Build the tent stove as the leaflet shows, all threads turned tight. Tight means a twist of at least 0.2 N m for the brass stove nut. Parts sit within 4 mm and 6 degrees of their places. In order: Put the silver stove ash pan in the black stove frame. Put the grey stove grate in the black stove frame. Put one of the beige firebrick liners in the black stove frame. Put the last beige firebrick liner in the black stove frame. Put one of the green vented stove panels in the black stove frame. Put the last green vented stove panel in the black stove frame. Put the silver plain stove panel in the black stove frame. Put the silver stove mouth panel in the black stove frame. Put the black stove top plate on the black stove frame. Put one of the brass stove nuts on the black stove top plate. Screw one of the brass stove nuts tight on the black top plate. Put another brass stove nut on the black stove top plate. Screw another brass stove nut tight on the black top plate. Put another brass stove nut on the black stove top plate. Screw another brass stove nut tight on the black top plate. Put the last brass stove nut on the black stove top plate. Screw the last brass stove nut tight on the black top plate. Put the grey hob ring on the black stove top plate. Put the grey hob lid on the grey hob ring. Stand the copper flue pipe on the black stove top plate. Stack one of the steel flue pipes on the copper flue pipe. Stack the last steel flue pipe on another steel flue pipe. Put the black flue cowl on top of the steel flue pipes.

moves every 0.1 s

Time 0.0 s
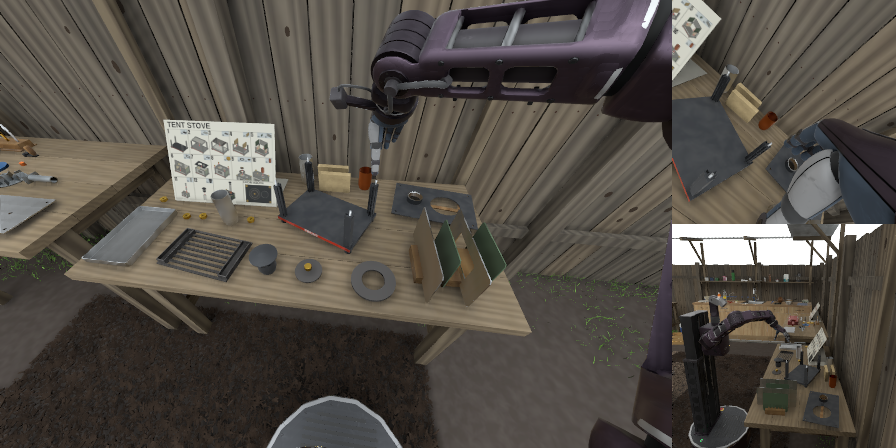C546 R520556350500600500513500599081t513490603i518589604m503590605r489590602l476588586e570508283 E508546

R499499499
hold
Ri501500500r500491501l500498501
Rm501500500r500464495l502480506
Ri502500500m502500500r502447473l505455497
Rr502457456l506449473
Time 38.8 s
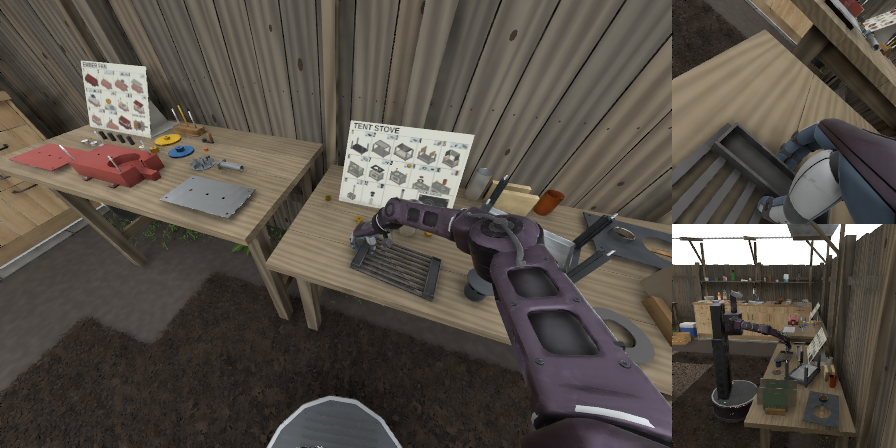C546 R522643360509599495411511544033t513514604i520560606m505560605r491534555l482533550e564567300 E508546

Rt500505500i499500500m500501500
Rt500506500
Rt500501500i500498500m500499500
Rt501514497i499491498m500492498r500500499
Rt502526492i499484496m499485495r500500498l501500498
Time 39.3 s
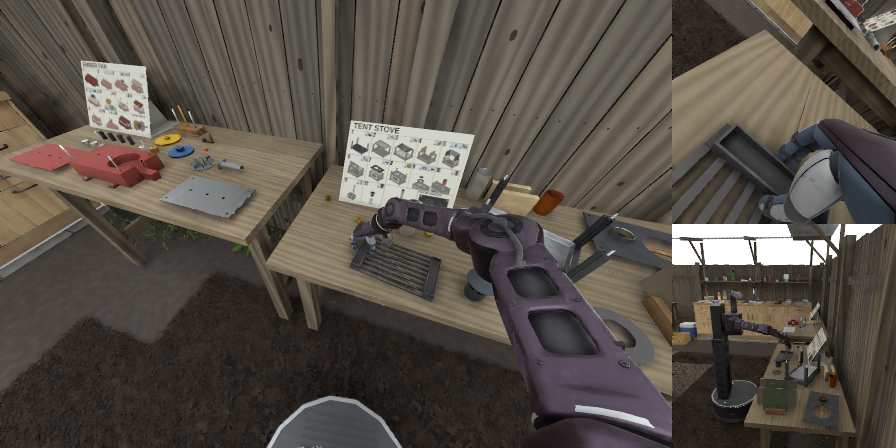C546 R522643360510599495411511544029t513517604i520559606m506559606r491534555l482533550e564567300 E508546

Rt503535486i498481493m499482492
Rt503532487r500500498
Rt503533487i497481494m499482493r500500498l500500498
Rr500500498
Rr500500498l500500498
hold
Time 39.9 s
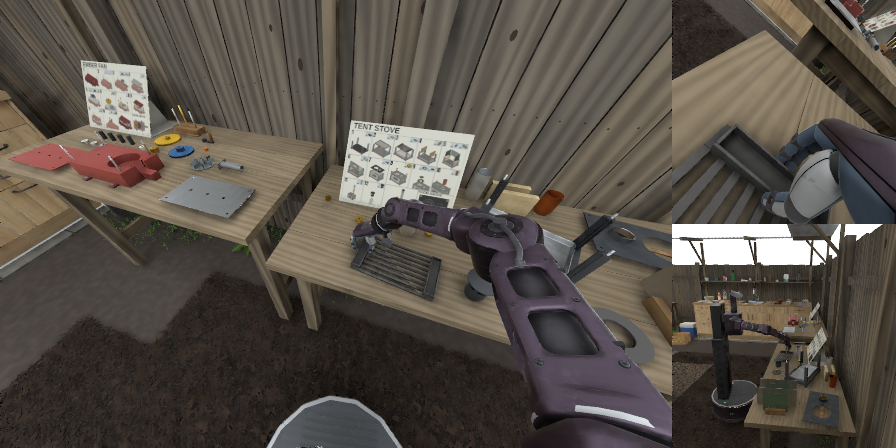C546 R522643360509599495411511544024t512520604i519557606m505557605r492534551l482533546e564567300 E508546

Rt504533486i498481493m500483492r500500498l500501498
R501497499501501501500
R502490499503501504500
R503480498505500509500r500501498l500501498
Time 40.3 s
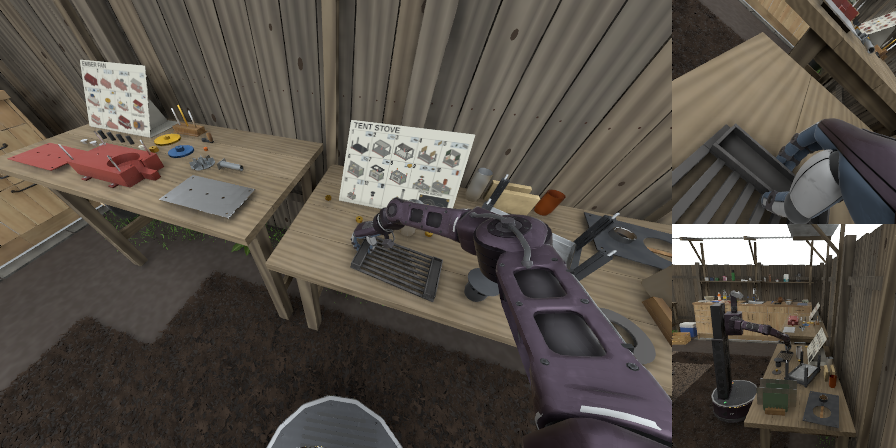C546 R523642359507600496411508545024t513520604i519557606m506557605r492534549l482534544e566566299 E508546

R504468497507500513500e531489490
R505460496508500515500e535491487
R507459495508500516500e536495483
R508460495508500517500r500501499e534502481
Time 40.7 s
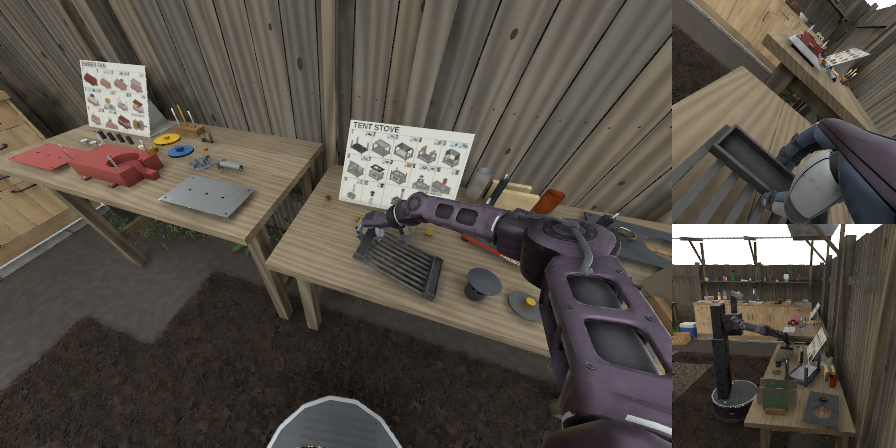C546 R524629359489599506411487545024t513520604i519556605m506556605r492535547l482535543e579563294 E508546

R508461494508500518500e532506478
R508462494509500518500
R510463493509500518500
R511465493509500518500e522523475
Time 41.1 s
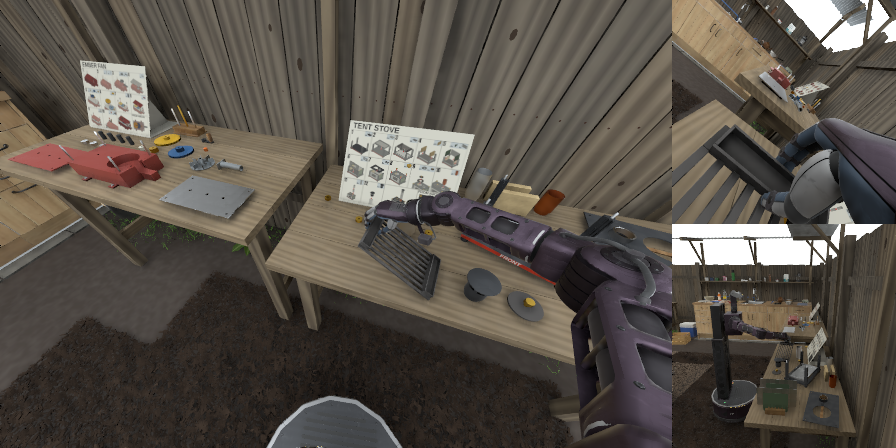C546 R528614357463591519419459541024t513519604i519556605m506556605r492536547l482535543e590566284 E508546

R512467493509500518500e517529476
R512469492509500518500i499483494e513530476
R513471492509500518500e509528478
R513472492509500518500e506526480
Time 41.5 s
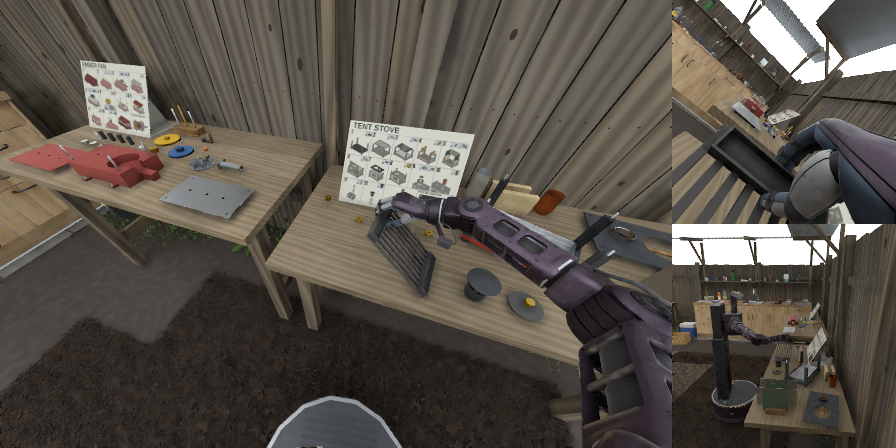C546 R532602354443577529431436535024t513518604i520555605m506555605r492536547l482535543e596577275 E508546

R513475492509500518500e502528481
R513477492509500519500e498529483
R513480492510499519500e494529486
R512482492510499519500e490529488
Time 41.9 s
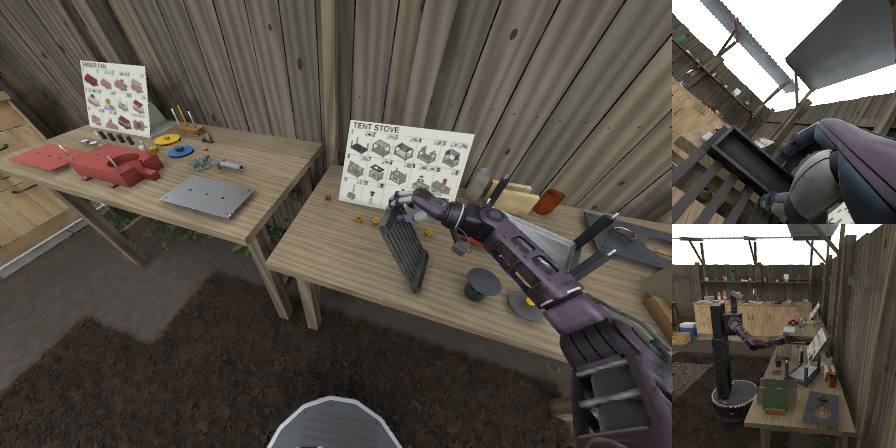C546 R537594352428560536447420527024t513518604i520555605m506555605r492536547l482535543e596587268 E508546

R511485493509500518500e487529490
R511488493509500518500i497485494m498486493e483529492
R510490493509500519500e480529494
R508488494508499517500e481523497
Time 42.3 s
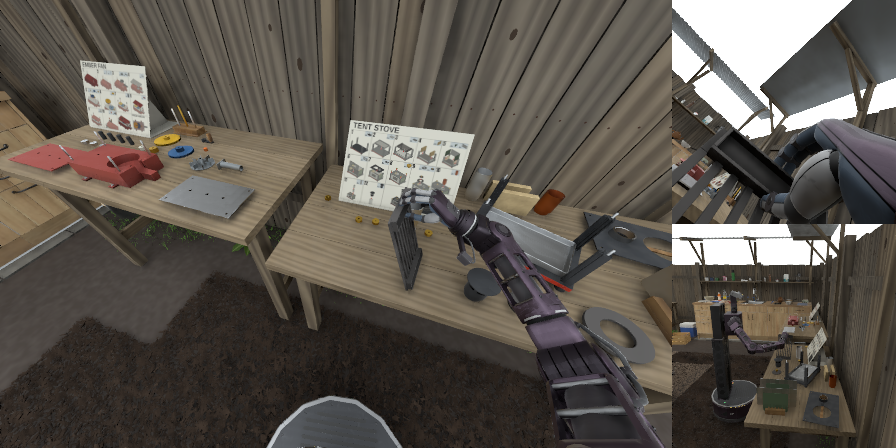C546 R543589350416534543470406516024t512517604i519554605m505554605r492536547l482535543e591598264 E508546

R504482495506499512500e485516500
R501477497504500507500e490508502
R498477498502500504500i499488496m499489496e495503502
R498482498m500492498e499499502
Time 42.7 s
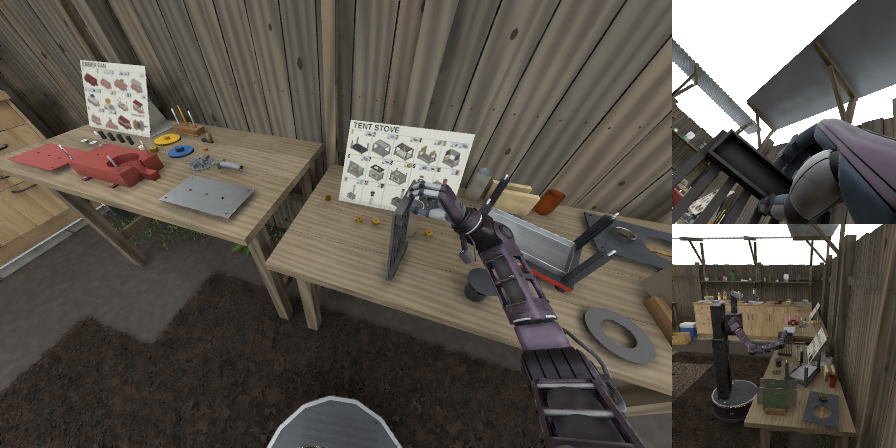C546 R544583349414524544478403511024t512515605i519551604m505551603r492536547l482535543e587603264 E508546

hold
hold
Rt504539484m499491496
hold
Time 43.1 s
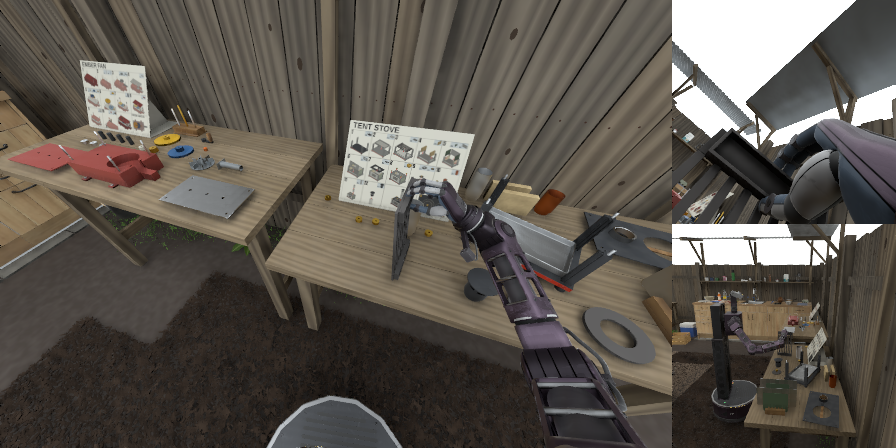C546 R544581349413524544479403511024t512515605i519552604m505552604r492536547l482535543e587602264 E508546

R499496499
R502489498e500499501
R505481497e500499502
R508471495e501497503
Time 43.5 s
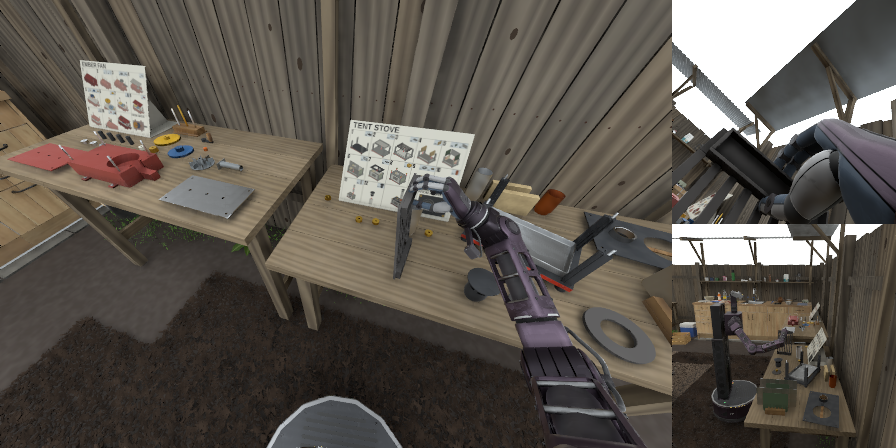C546 R545577349413524544479403511024t512515605i519552604m505552604r492536547l482535543e586602265 E508546

R511465495e502495504
R514458494e504491506
R515455494e509486506
R515454494e514481505
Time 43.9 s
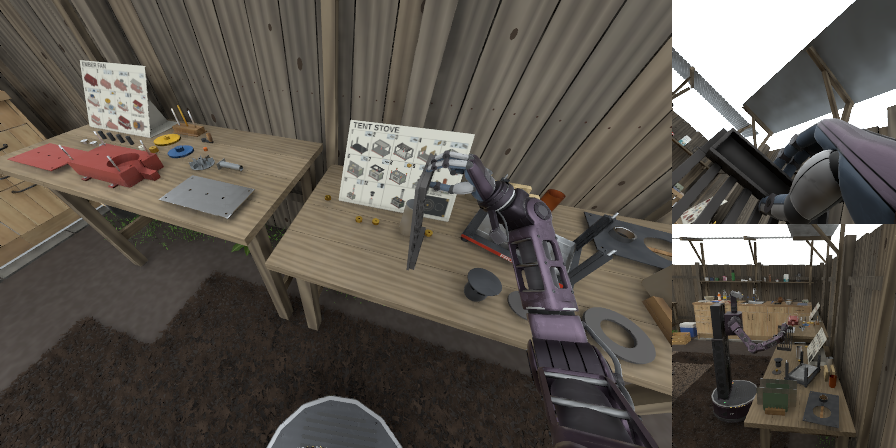C546 R551562347413524544479403511024t512515605i519552604m505552604r492536547l482535543e588600266 E508546

R515454494e516478505
R515454493e515477505
R514455493e514476505
R513458494e512477505
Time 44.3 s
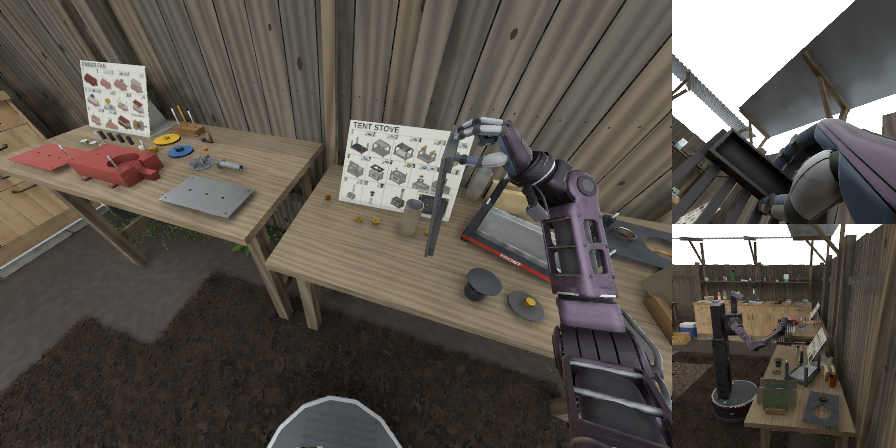C546 R557545345413524543479403511024t512515605i519552604m505552604r492536547l482535543e593591268 E508546

R511463495e510479505
R508471496e507483504
R505479496i499490497m500492497
R502487497
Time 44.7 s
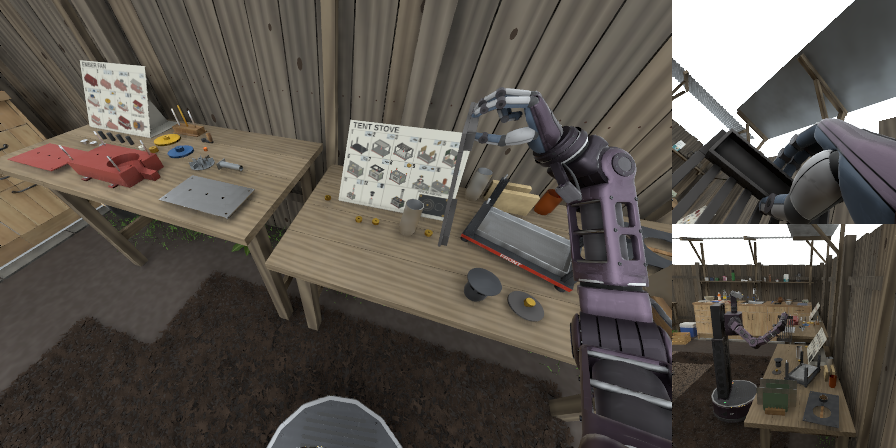C546 R560536344413524543479403511024t512515605i519552605m505552604r492536547l482535543e596584270 E508546

R500494498
hold
hold
hold
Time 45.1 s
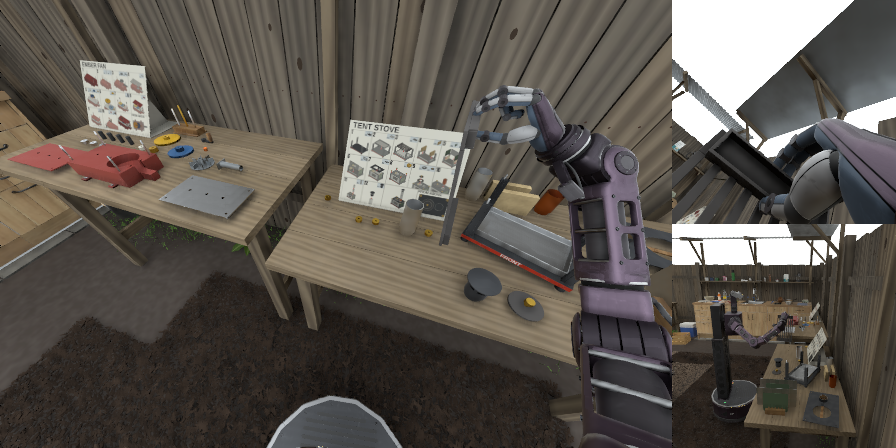C546 R560536344413524544479403511024t512515605i519552605m505552604r492536547l482535543e596584270 E508546

hold
hold
R498496497
hold
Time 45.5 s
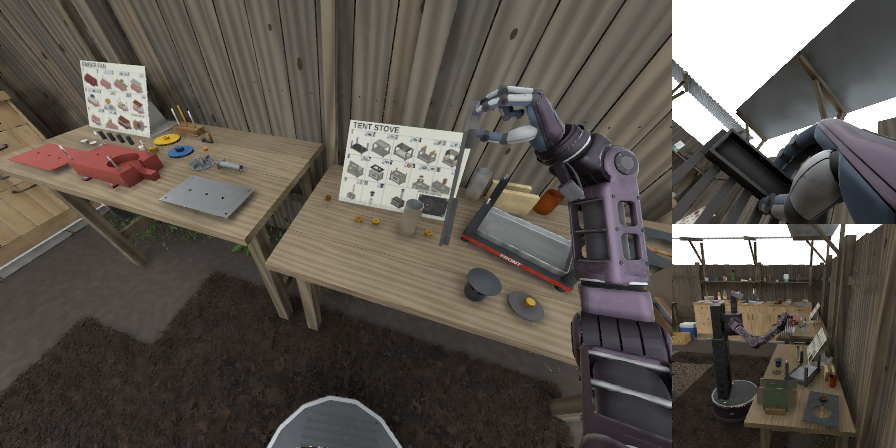C546 R560536344413524544479403511024t512515605i519552605m505552604r492536547l482535543e596584270 E508546

hold
hold
hold
B504495497
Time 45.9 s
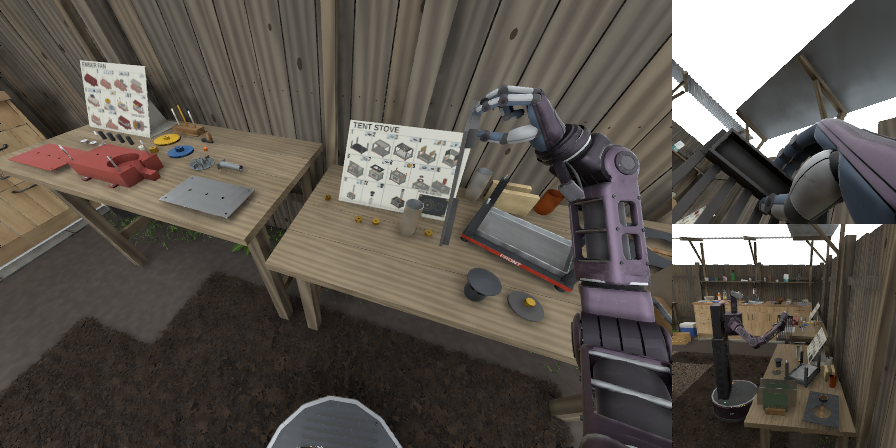C546 R560536344413524544479403511024t512515605i519552605m505552604r492536547l482535543e597584270 E508546

B511487493
B520477488
B527468483
B534460479
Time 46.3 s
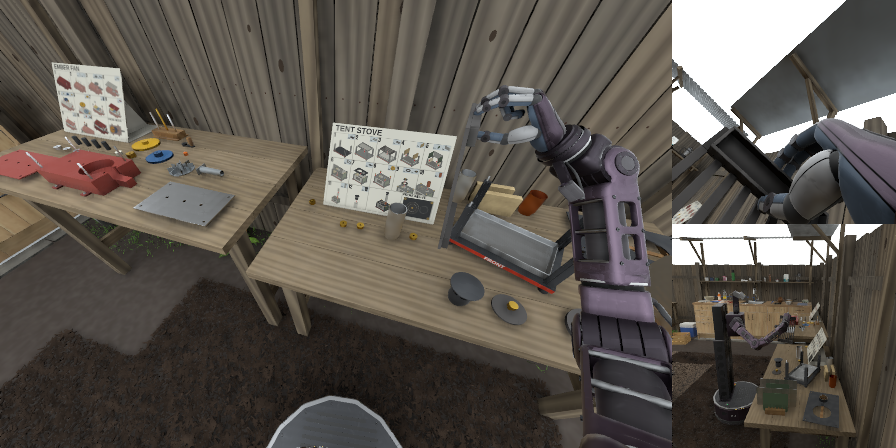C546 R560536344413524544479403511024t514515605i519552605m505552604r492536547l482535543e595584269 E508546

Rt502538484m500493497 B538454476
R499497498500500499500 B541450474
B542448472
B541449473
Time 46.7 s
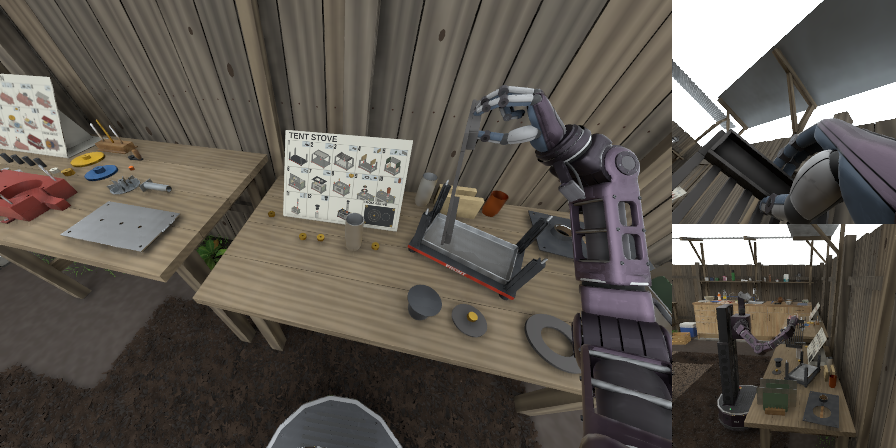C546 R560536344413524544479403511024t512516604i519552605m505553604r492536547l482535543e593584269 E508546

B540451474
B537456476
B532462479
B526469483
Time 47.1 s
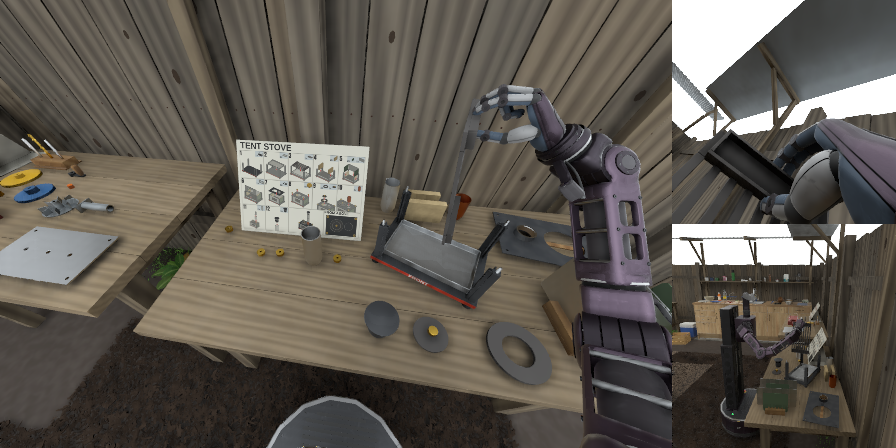C546 R560536344413524544479403511024t511516604i519552605m505553604r492536547l482535543e596584269 E508546

B519478489
B511487494
hold
hold
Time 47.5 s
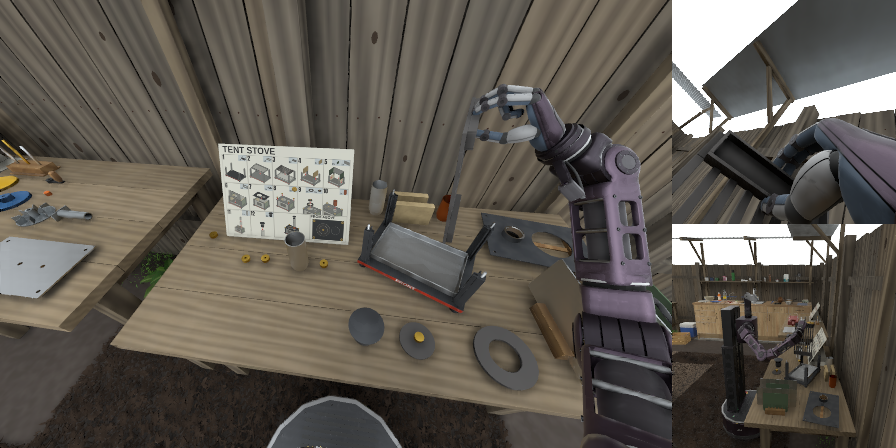C546 R559536344413524544479403511024t511516604i519552605m505553604r492536547l482535543e596584269 E508546

hold
hold
hold
hold
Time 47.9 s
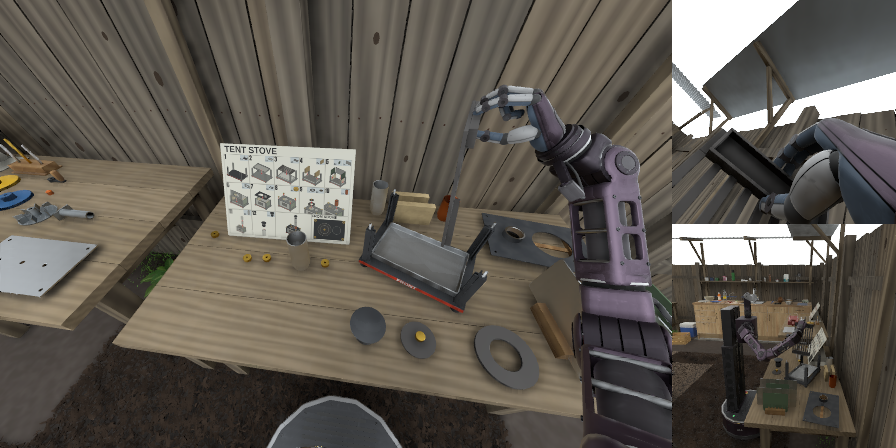C546 R560536344413524544479403511024t512516604i519553605m505553604r492536547l482535543e597584270 E508546

hold
hold
R503503496500501500500t506538484
R508510495500502500500
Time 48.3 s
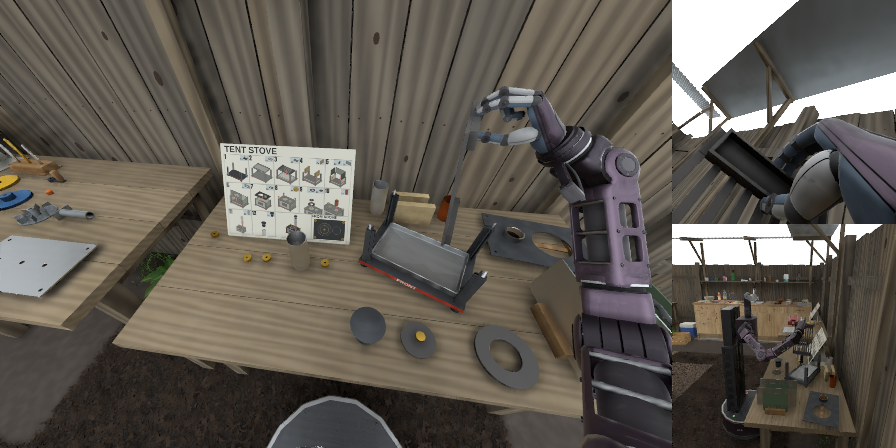C546 R561537344414524544479403512024t512516604i519553605m505553604r492536547l482535543e597584269 E508546

R514519493501503501500
R517523491502505501500
R520529490502507502500e495526482
R521532489502507502500e493527481
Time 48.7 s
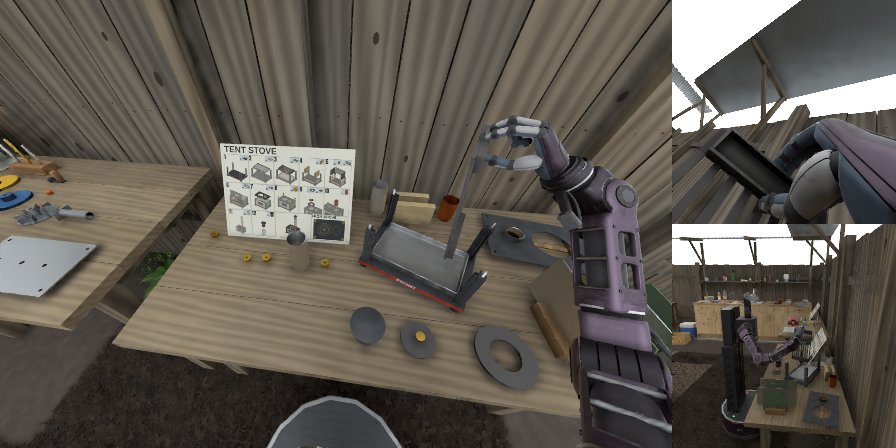C546 R568547341417520551483402511024t513516604i519553605m505553604r492536547l482535543e596592263 E508546

R520535490502507502500e493525480
R519534491502507502500e494521480
R514530492502506502500e494518484
R510525494501504501500e494514488
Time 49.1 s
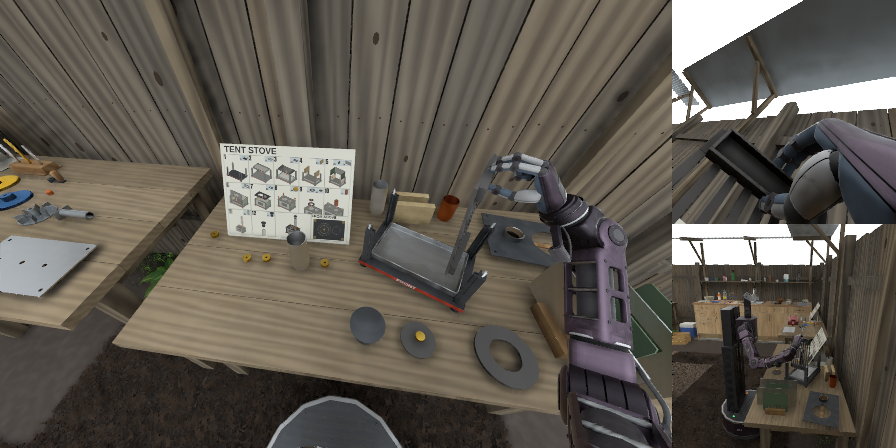C546 R576561339421516559487401510024t513516604i519553605m505553604r492536547l482535543e593601256 E508546

R508519494501503500500e497508491
R510513492e500504492
R514510489500500500500e503501492
R518509487e505499492
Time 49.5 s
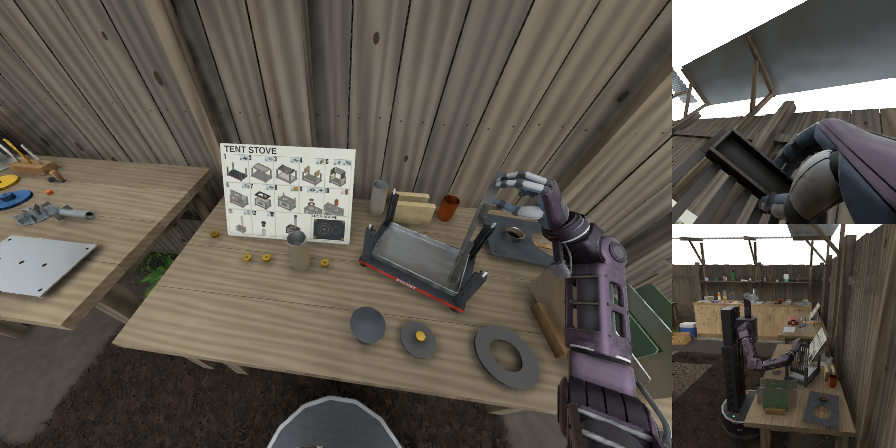C546 R580567336422516561487401509024t513516604i519553605m505553604r492536547l482535543e593604253 E508546

R517507488e505497493
R512505490e504498494
R505501494e502499497
Re501499499
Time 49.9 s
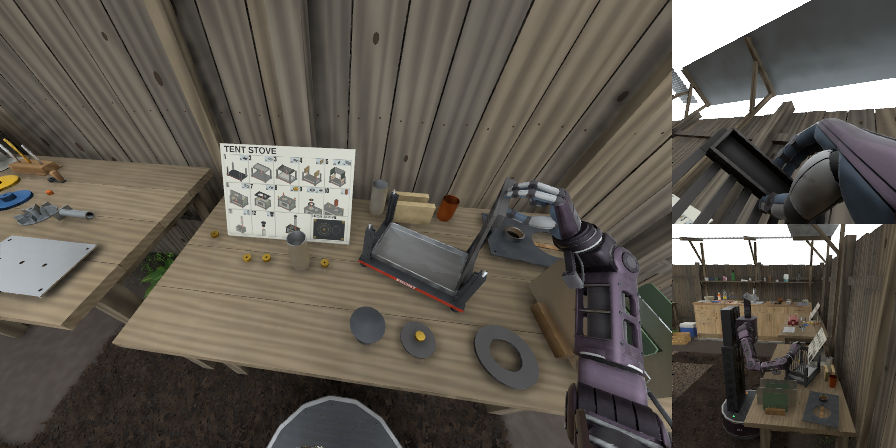C546 R586570333422516560487401510024t513516604i519553605m505553604r492536547l482535543e594603251 E508546

Rt504538484m499493498
R499497498
hold
R498497499500501500500
R496497500500502500500
R494498501500503500500
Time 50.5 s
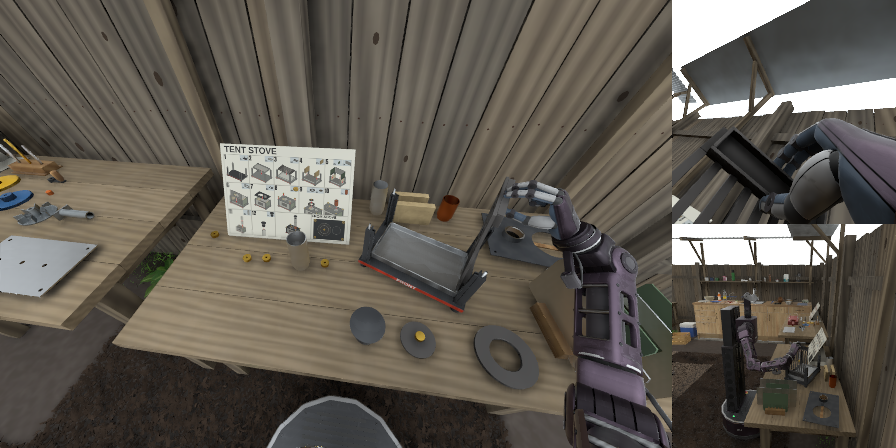C546 R585571333422515561488401510024t513516604i519553605m505553605r492536547l482535543e594604250 E508546

R493499501
R496499500500502499500
R499499498
R502499496
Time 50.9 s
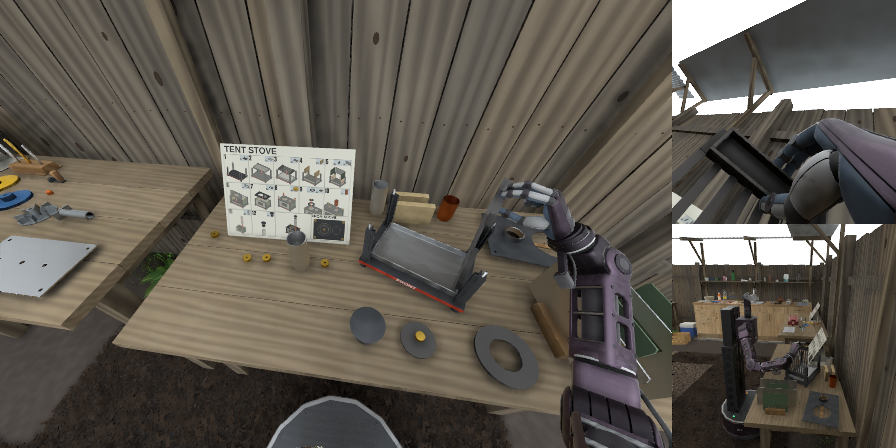C546 R584571334424516563488401510024t513516604i519553605m505553605r492536547l482535543e593605250 E508546

R503500495500500500500
R503500496
R501501497
R499502498
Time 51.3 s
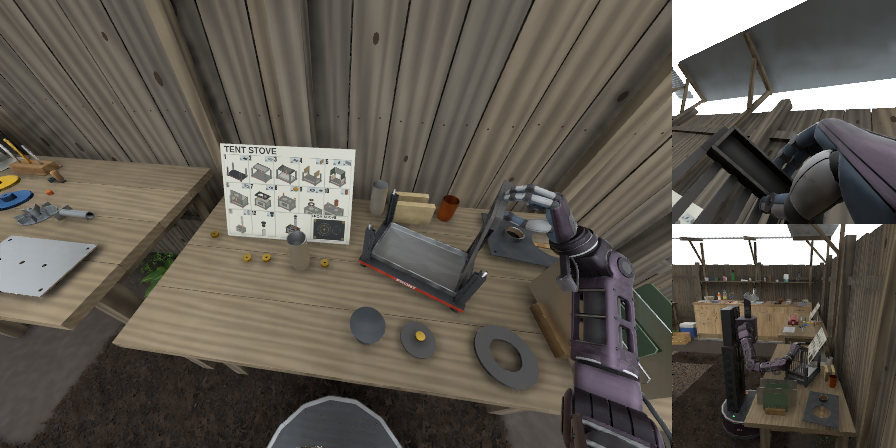C546 R585572333424516563488401510024t513516604i519553605m505553605r492536547l482535543e593605249 E508546

R499502498
R499502499
R499503499t504539483m500491497
R499497499
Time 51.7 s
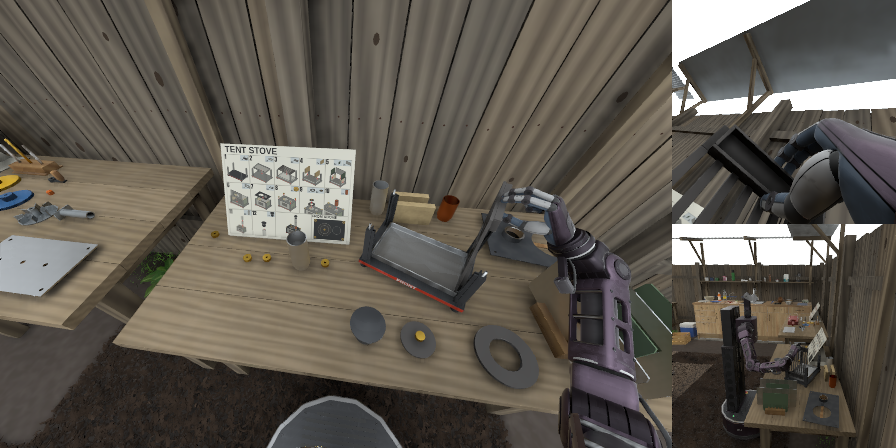C546 R586574333424515563488401509024t513518604i520555605m505555606r492536547l482535543e593606250 E508546

Ri498486495m500489496
Rt503536484m500488495
hold
hold
hold
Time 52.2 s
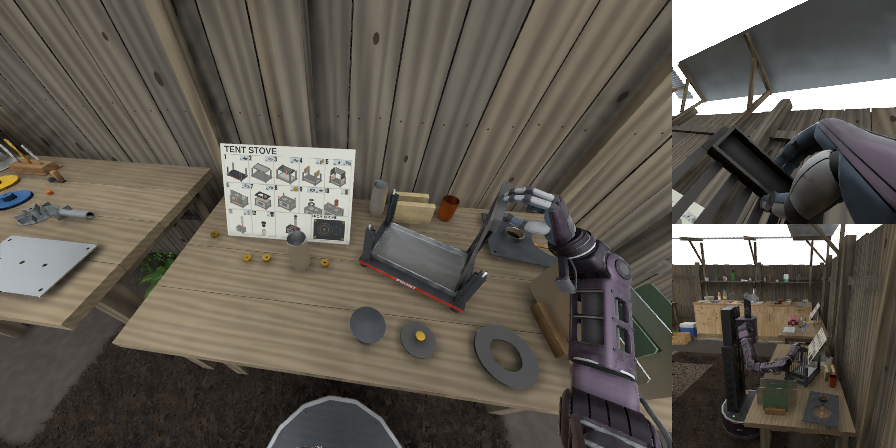C546 R586574333424516563488401510024t512517604i519554605m506554605r492536547l482535543e592606249 E508546

R493497503498500497500
R486498508495500493500
R478500513492499489500
R474503516491499487500
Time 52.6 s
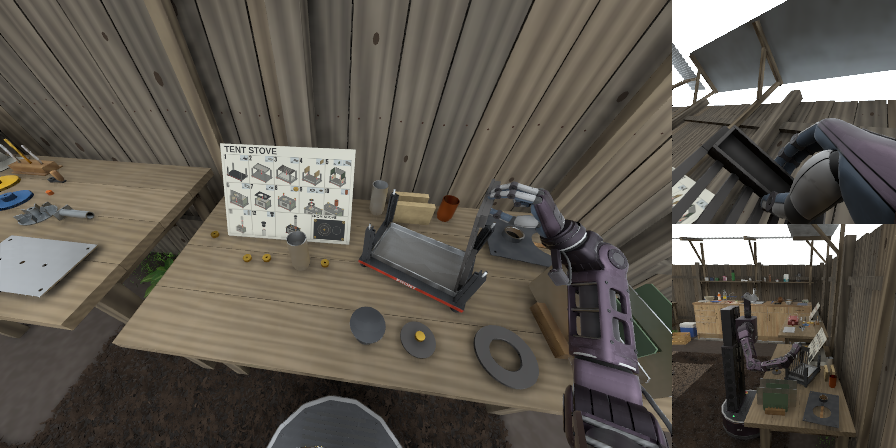C546 R580574337425527561479404517024t512518604i519554605m506555605r492536547l482535543e594604250 E508546

R471506519489499485500
R469508520488499483500t504537483m499489496
R469511520487498482500
R469513520487498483500
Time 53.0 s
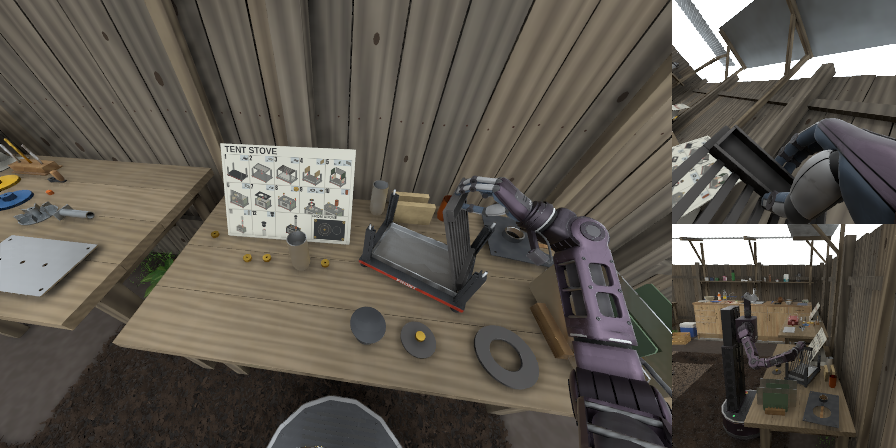C546 R569579345432550553459414530024t512519604i519556605m505556606r492536547l482535543e596599255 E508546

R470515519487498483500e506480517
R471516518487499483500
R473518516488499483500
R473520515488498483500
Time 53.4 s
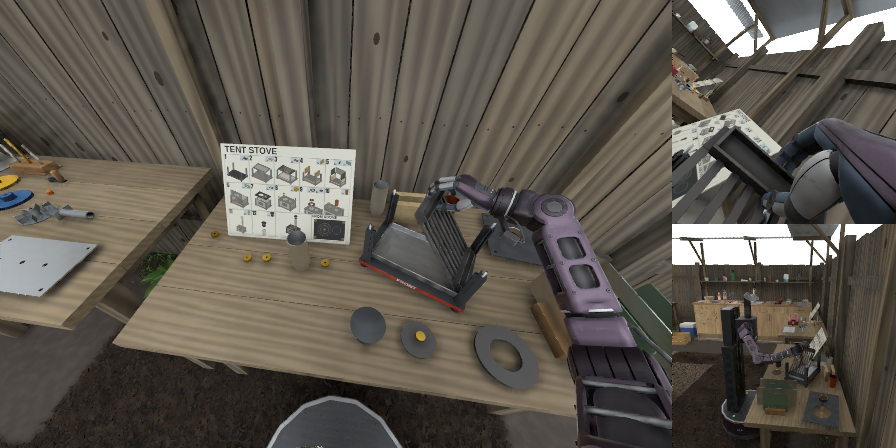C546 R558586352444571542442430541024t512519604i519556605m505556606r492536547l482535543e597592263 E508546

R474522514487498482500
R475524513487498482500
R477526512488498482500i499484495m500487495
R478528510488498483500
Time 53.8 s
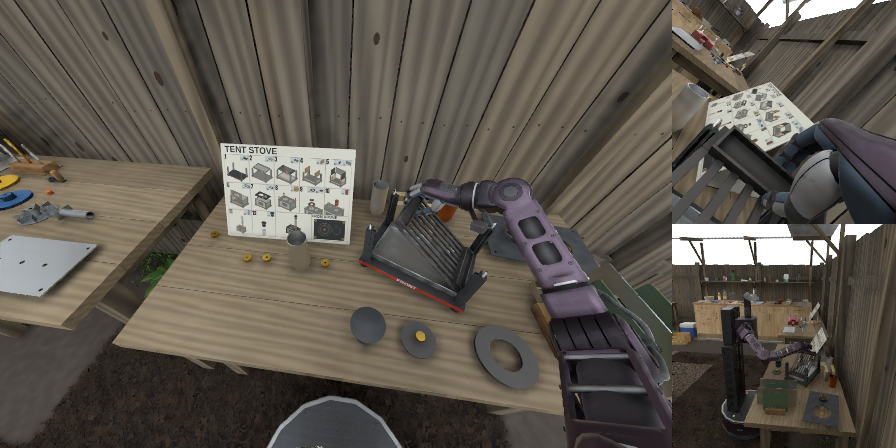C546 R549597357461588528427452549024t512519604i520556606m506556606r492536547l482535543e594588272 E508546

R481526508489498484500
R484524506490498485500
R488518504492498488500
R491512502494499491500
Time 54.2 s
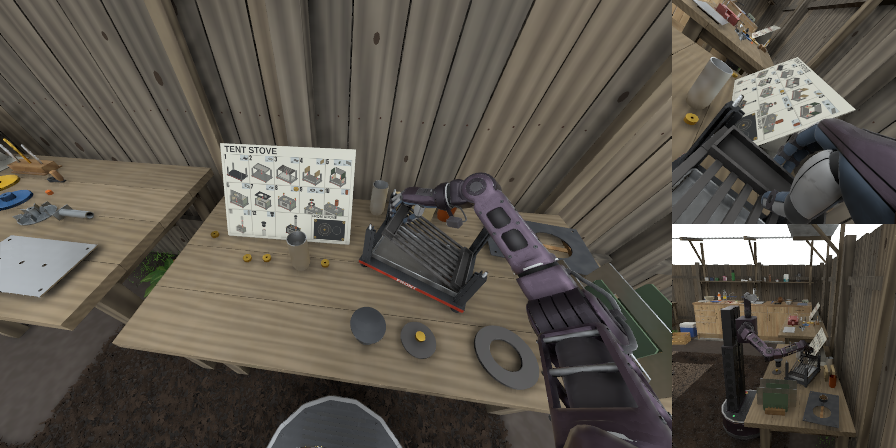C546 R544607360476596515419471552024t513519604i521556606m506556606r492536547l482535543e588585279 E508546

R495505500
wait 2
Rt504535484m498486494
hold
R498500499499500498500
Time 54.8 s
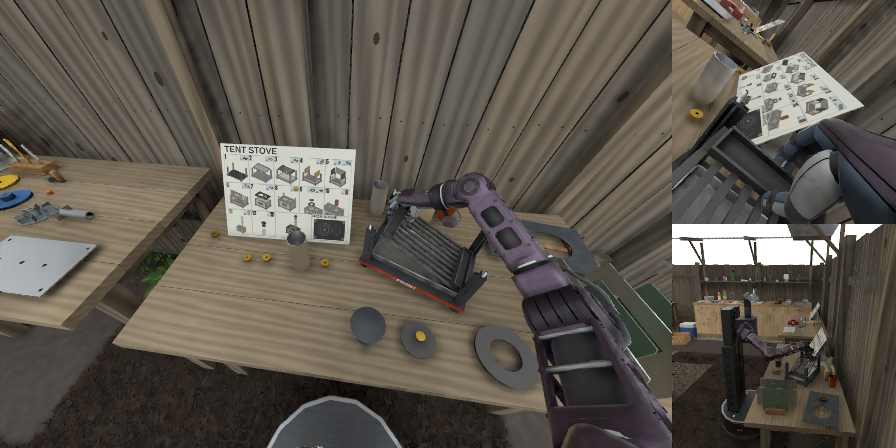C546 R543608360478596514419474552024t513519604i521556606m505556606r492536547l482535543e587585280 E508546

R496504501497500496500
R493511502495499493500
R491516503494499490500
R489522503493499487500
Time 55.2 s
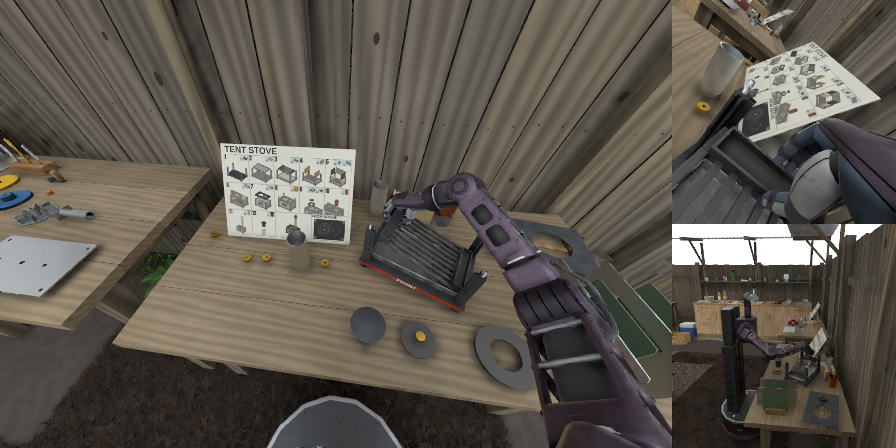C546 R541613361485598509417482552024t512519604i520556606m504556606r492536547l482535543e584584283 E508546

R490525505492500486500
R491526505492500487500
R492521504493501488500
R494517503495501490500
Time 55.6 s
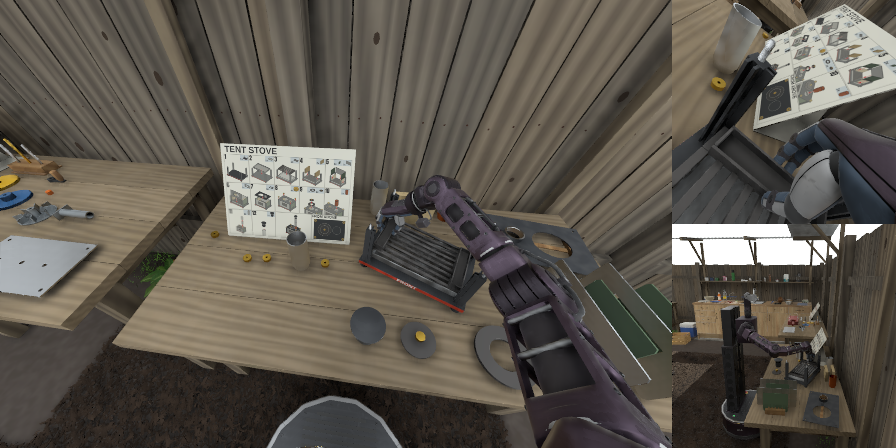C546 R539624362501600499415502553024t512519604i520556606m504556606r492536547l482535543e576583289 E508546

R495511502496500493500
R496506501498500495500
R497501500499500497500
hold
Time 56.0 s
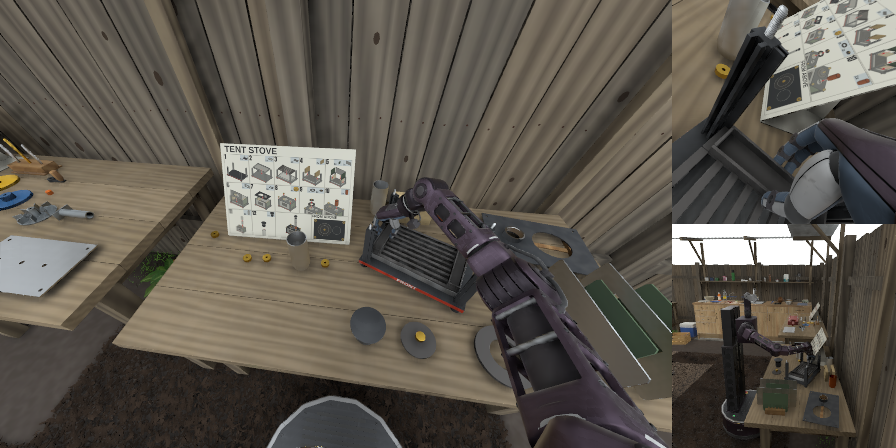C546 R538628363508600495416509553024t512519604i520556606m504556606r492536547l482535543e572583291 E508546

hold
hold
R500497497
R501497496
hold
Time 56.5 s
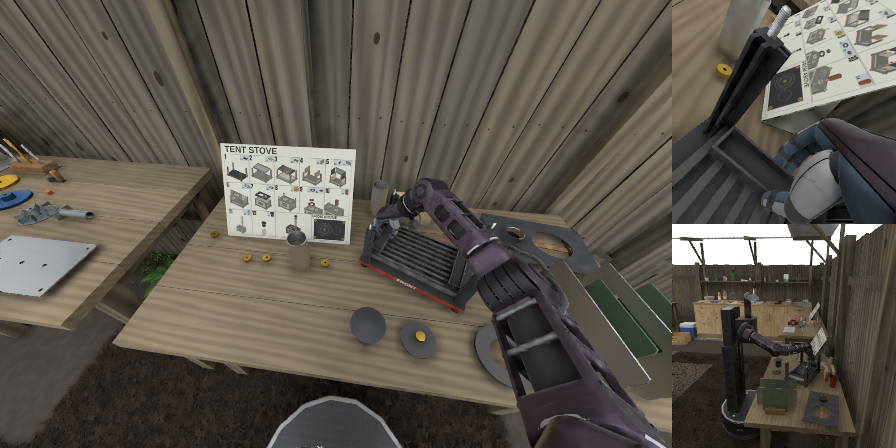C546 R538628363508600495416509553024t512520604i520556606m504557606r492536547l482535543e573583290 E508546

Ri497483494m500485494
hold
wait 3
R500496500
hold
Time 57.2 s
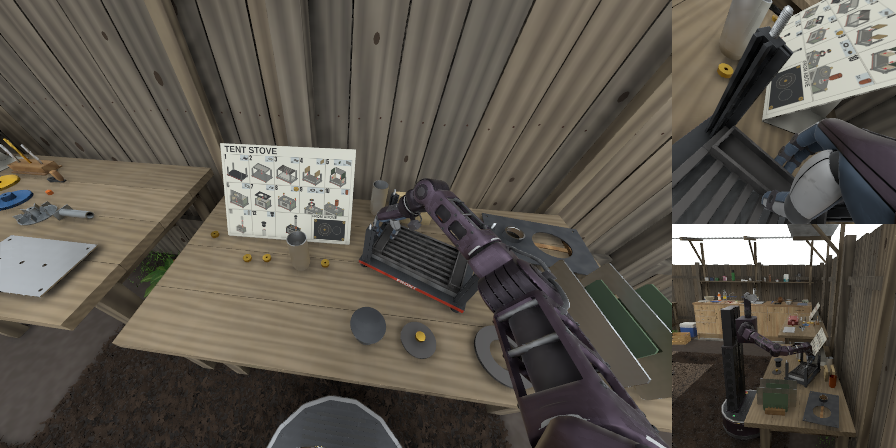C546 R538628363508600495416509553024t512520604i519556606m505557606r492536547l482535543e573583290 E508546

hold
hold
R499499498500500500500t502519495i499491498m500492498
Rt500501500i500499500m500499500
Rt500498500i500502500m500502500
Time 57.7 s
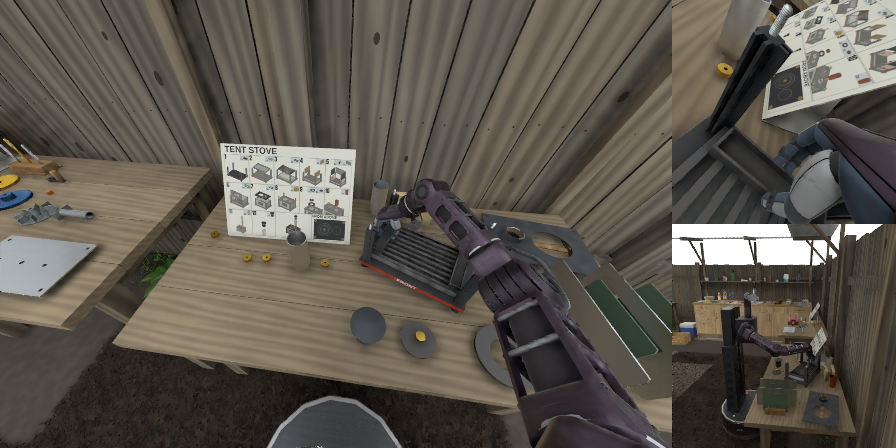C546 R539628363507600496416509553026t512518604i519557606m505557606r492536547l482535543e573583290 E508546

Rt500497500i500504500m500504500
Rt500493499i500509499m500508499r500500501l500500501
Rt500495500i500507499r500497503l501497503
Rt500498500i500504499m500504499r500498505l500499503
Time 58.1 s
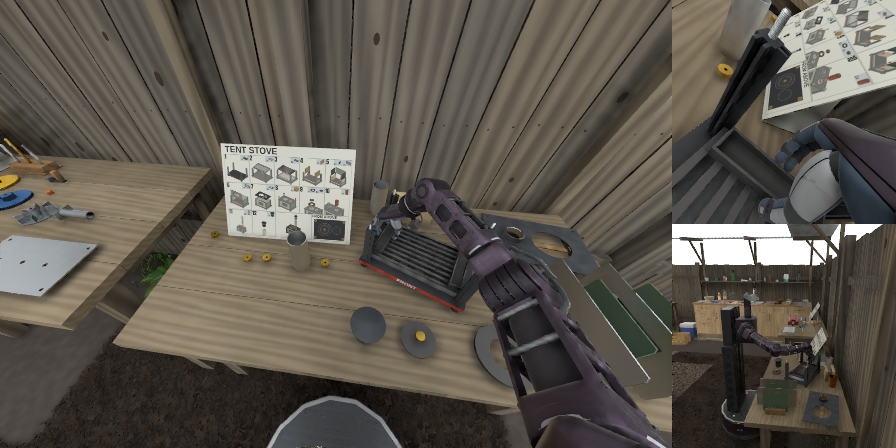C546 R539628363508600495416509553039t512512604i519565605m505564605r492535548l482534544e573583291 E508546

Rr500499503l501498503
Rt500502500i501499500r500500502l500500504
Rr500501503
hold
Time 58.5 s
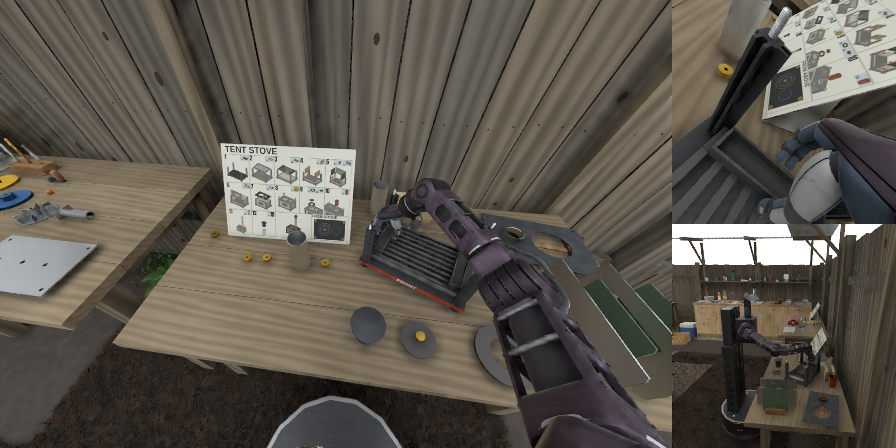C546 R539628363508600495416509553039t512513604i520565605m505565605r492534552l482533548e573583291 E508546

Rr500500503l500500501
Rl500500501
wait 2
R499500500
hold
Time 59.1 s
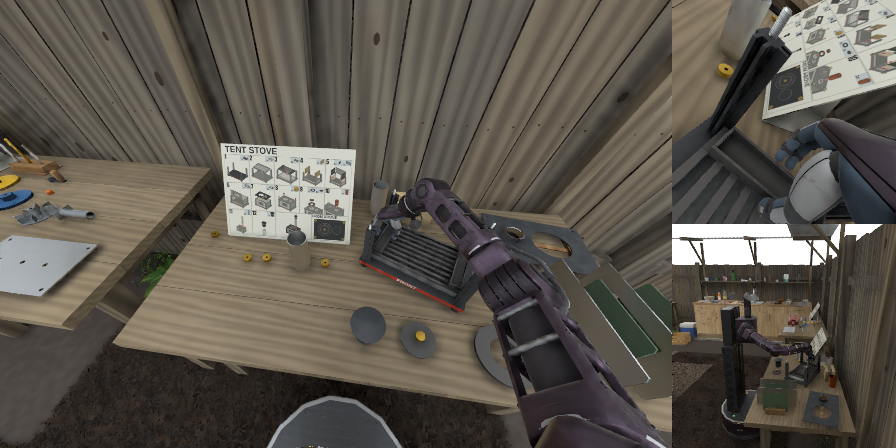C546 R539628363508600495416509553038t512514604i520564605m505565605r492534555l482533550e573583291 E508546

hold
Rl501500500
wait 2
R499488499t500497500i500503500m500503500
R499477499500500499500e507487502
R500468499502502497500e513481501
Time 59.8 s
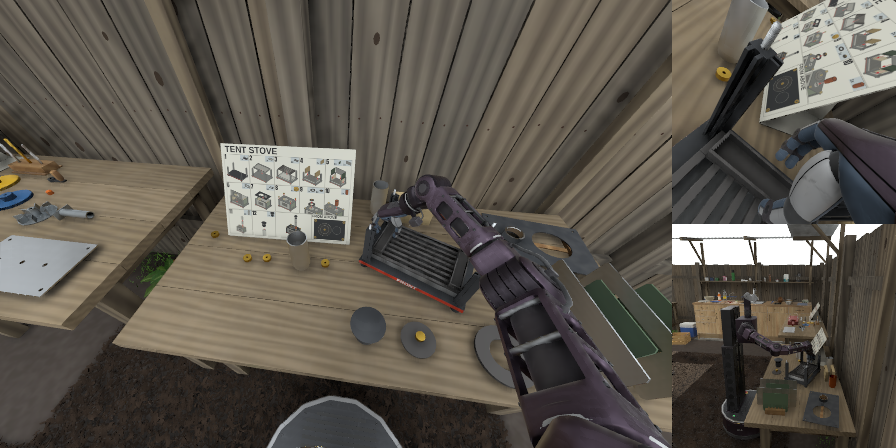C546 R539624363508600495416509553042t512512604i520567605m505567605r492534555l482533550e574581291 E508546

R503466497504505494500e519478498
R512460492507512491500e530475491
R524455486510518489500e539471484
R538455482513524489500e544474475
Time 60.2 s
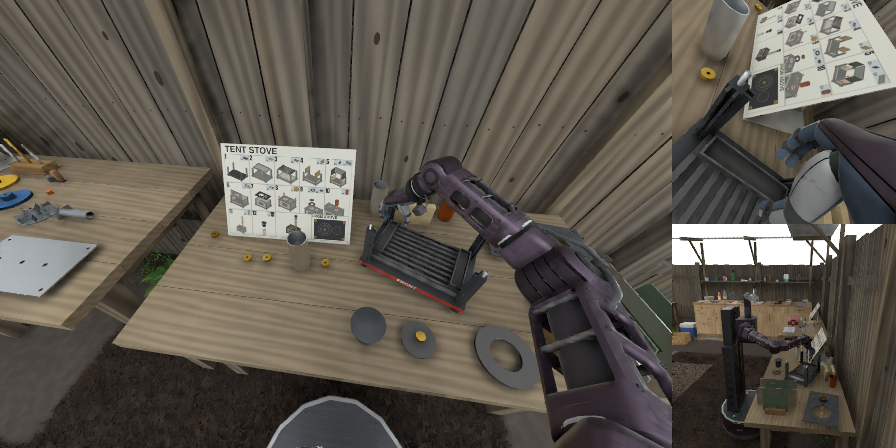C546 R544609361519598502426513566044t512511604i520567605m505568605r492534555l482533550e585571288 E508546

R547460482515527490500e543473470
R554467488516530492500e537480469
R558474494517532495500e529487472
R561480501518533498500e522496475
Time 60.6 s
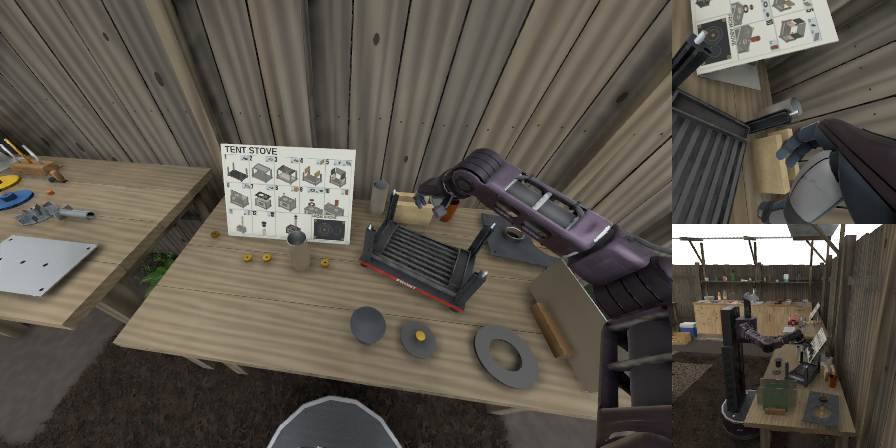C546 R564596356532594512457503590044t512511604i520567605m505568605r492534555l482533550e599564277 E508546

R562484505518533500500
R562487507517533503500
R563490507516533506500
R565493506514532509500
